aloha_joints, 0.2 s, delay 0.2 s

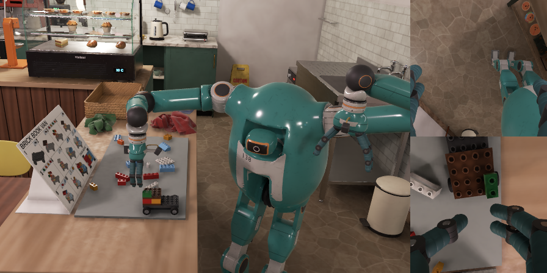R joints 63 70 -42 102 85 -97 11, 464 -307 126, 4 3 -100, 84 54 5, 26, tips 0 -22 145, 12 22 147, -12 21 147. L joints 105 101 -59 124 -54 107 -36, 286 320 340, 0 0 -100, 0 -100 0, 126, tips 0 75 145, 12 -74 147, -12 -74 147. Torso joints 482. Base. Camera 1338 515 807, -78 -49 -39, -55 83 5
[1.828, 1.769, -1.028, 2.159, -0.949, 1.863, -0.636, 1.00, 0.000, 0.075, 0.145, 0.012, -0.074, 0.147, -0.012, -0.074, 0.147, 1.092, 1.216, -0.741, 1.785, 1.487, -1.691, 0.186, 0.21, 0.000, -0.022, 0.145, 0.012, 0.022, 0.147, -0.012, 0.021, 0.147, 0.482, 0.000, 0.000, 0.000]

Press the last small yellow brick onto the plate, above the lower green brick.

[1.833, 1.770, -1.024, 2.159, -0.947, 1.866, -0.634, 1.00, 0.000, 0.075, 0.145, 0.012, -0.074, 0.147, -0.012, -0.074, 0.147, 1.000, 1.372, -0.720, 1.593, 1.523, -1.628, 0.249, 0.22, 0.000, -0.023, 0.145, 0.012, 0.022, 0.147, -0.012, 0.022, 0.147, 0.480, 0.000, 0.000, 0.000]
